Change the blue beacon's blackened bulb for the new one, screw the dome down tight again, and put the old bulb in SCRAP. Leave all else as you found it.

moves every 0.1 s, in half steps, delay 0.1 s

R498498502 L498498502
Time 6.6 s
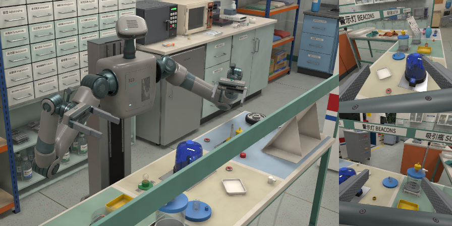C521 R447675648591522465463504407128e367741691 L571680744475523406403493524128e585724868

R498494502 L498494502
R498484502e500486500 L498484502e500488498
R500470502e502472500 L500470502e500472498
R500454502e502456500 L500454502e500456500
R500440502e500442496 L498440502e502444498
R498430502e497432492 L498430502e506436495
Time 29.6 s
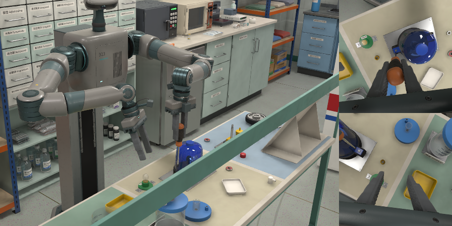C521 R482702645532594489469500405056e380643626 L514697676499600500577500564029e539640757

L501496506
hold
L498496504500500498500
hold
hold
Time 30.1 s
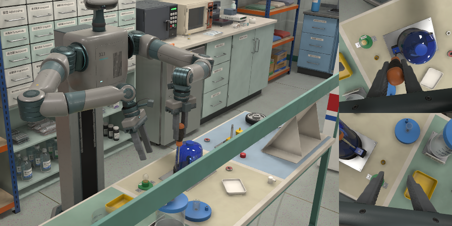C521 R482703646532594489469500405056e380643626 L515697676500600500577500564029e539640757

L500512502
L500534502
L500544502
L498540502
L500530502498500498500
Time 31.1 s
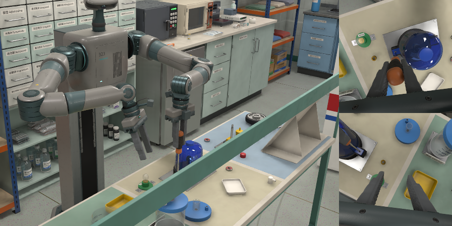C521 R482702646532594489469500405056e380643626 L514705676500600500568500573029e539645758

L500512502498360500500e494530499
L502512504498346500500
L500512504498342500500
L500512504498340500500
L500512504498340500500
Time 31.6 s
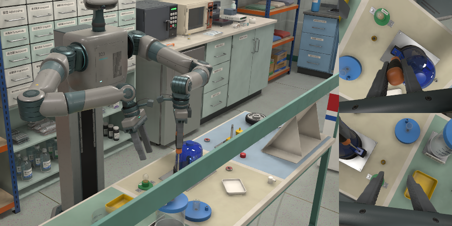C521 R482703646532594489469500405056e380644626 L514705676500600500482500598029e538648757

L500512502498340500500
L500512502498340500500e490534497
L500512502498340500500e488538497
L500512502498340500500e488540497
L500512502498340500500e486542497
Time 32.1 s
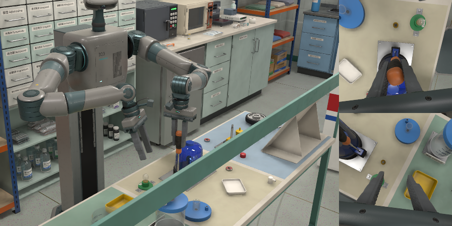C521 R482702646532594489469500405056e380644626 L514705676500600500405500532029e537652757

L500512504498340500500
L500512502498340500500
L500512504498338500500
L500512502498336500500
L500512502498334498500
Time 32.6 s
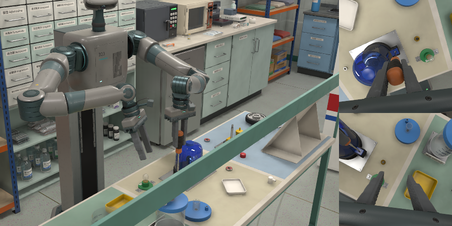C521 R482702646532594489469500405056e380644626 L514705676500600500426500432029e534658756

L500512502498334498500e475546492
L500512502498332500500e473550492
L500510502498332500500e469552493
L500510502498340500500
L500512502498382500500
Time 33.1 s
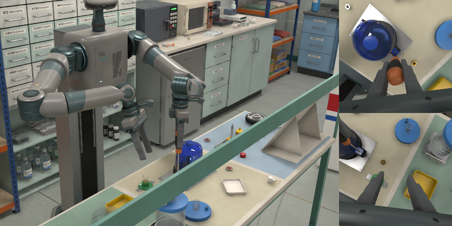C521 R482702646532594489469500405056e380644626 L514705676501600500528500404029e530665755

L500512502498430500500
hold
L500512502498488500500
hold
hold
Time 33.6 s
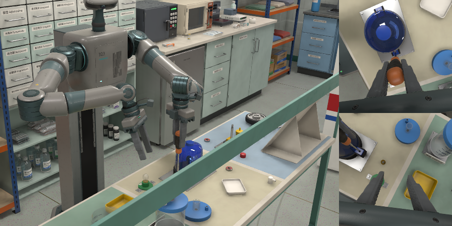C521 R482702646532594489469500405056e380643626 L514705676501600500564500423029e527669754

hold
L500498502e508490503
L500486502498508500500e520468504
L498482502498550500500e545424512
L498482502498598500500e562376516
L498486504498636498500e566342522
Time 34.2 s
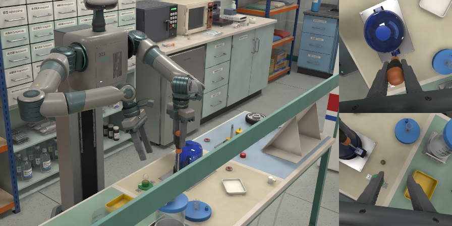C521 R482703646532594489469500405056e380644626 L515705676500600500560500420029e530665754

L499492506500652500500e549334514
L501496508502656502500e529374509
L503496506502656502500e512420503
L502496504502658502500
L502496504500658500500
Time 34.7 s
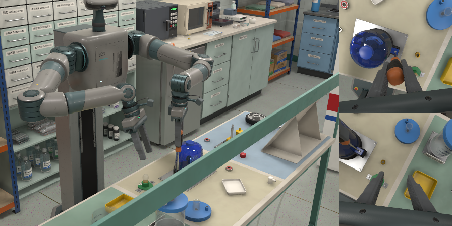C521 R482702646532594489469500405056e380643626 L514703676501600500468500405029e539639757

L500496504500658500500
L500498504500658500500
L500498504500658500500
L500498504500658500500
L500498504500658500500
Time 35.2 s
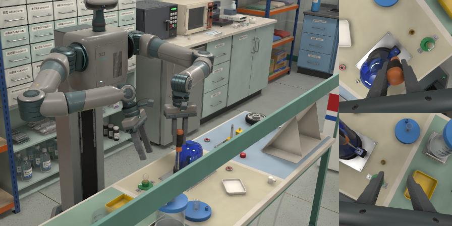C521 R482702646532594489469500405056e380643626 L514703676501600500402501482029e540636758

L498496502500660500500
L498496502500660500500
L498496502500660500500
L500498504502658500500
L500498504502658498500
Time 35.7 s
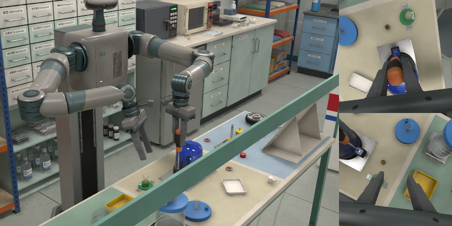C521 R482703646532594489469500405056e380643626 L514703676500600500437501577029e540635758

L500498504500658498500
L498498504500660500500
L500498504500654500500
L500498502502636500500
L500500502502608500500
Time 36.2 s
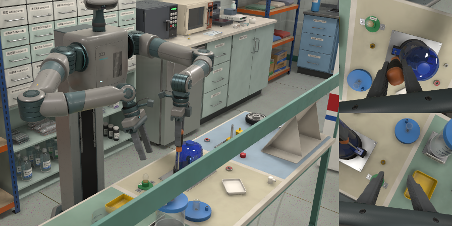C521 R482703646532594489469500405056e380643626 L514703676500600500537500593029e540635758

L498508502500570500500
L498514504500532500500
L498516504500486500500
L500514504500446500500
L500508502498406498500
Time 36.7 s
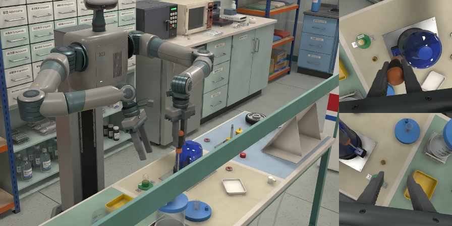C521 R482703646532594489469500405056e380643626 L514705676500600500574500568029e540635758

L500508502498374498500
L500508502498354498500
L500508502498344500500
L500508502498340500500
L500508502498340500500
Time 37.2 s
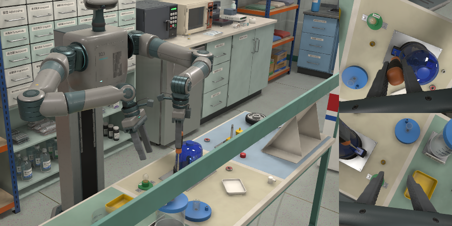C521 R482702646532594489469500405056e380643626 L514705676501600500505500600029e539636757

L500508502498340500500
L500508502498340500500
L500508504498338500500
L500508504498338500500
L500508504498338500500
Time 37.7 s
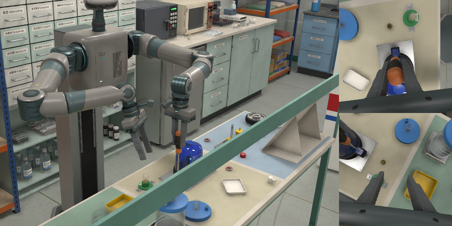C521 R482703646532594489469500405056e380644626 L514705676500600500415500553029e539637757

L500508502498340500500
L500508502498340500500
L500508502498340500500
L500508502498340500500
L500508502498338500500
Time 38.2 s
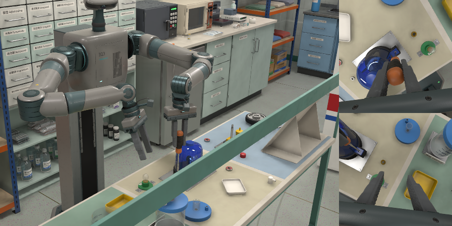C521 R482702646532594489469500405056e380643626 L514705676500600500413500451029e539638757

L500508502498338500500
L500508502498338500500
L500508504498340500500
L500508504498340500500e496528496
L500508504498350500500e496528496
